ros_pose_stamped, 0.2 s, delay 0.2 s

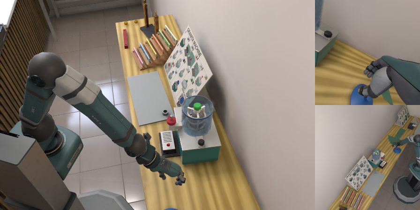R 89 -493 989, 1 0 -100, 1 -100 0, 38, tips 15 21 124, 24 73 125, 7 73 125. Base. Camera -386 -654 1954, 63 25 -74, 31 -95 -6
pose: {position: {x: 0.0892, y: -0.4931, z: 0.9890}, orientation: {x: -1.000, y: -0.007, z: -0.005, w: 0.002}}
gripper: {position: 0.0376}
thumb: {thumb_x: 0.0151, thumb_y: 0.0208, thumb_z: 0.1244}
index: {index_x: 0.0237, index_y: 0.0734, index_z: 0.1252}
middle: {middle_x: 0.0066, middle_y: 0.0733, middle_z: 0.1253}
base: {forward: 0.0000, left: 0.0000, turn_left: 0.000}

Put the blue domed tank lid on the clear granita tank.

pose: {position: {x: -0.0008, y: -0.5164, z: 0.9243}, orientation: {x: -0.987, y: 0.152, z: -0.055, w: -0.007}}
gripper: {position: 0.0385}
thumb: {thumb_x: 0.0149, thumb_y: 0.0202, thumb_z: 0.1245}
index: {index_x: 0.0237, index_y: 0.0736, index_z: 0.1252}
middle: {middle_x: 0.0067, middle_y: 0.0735, middle_z: 0.1254}
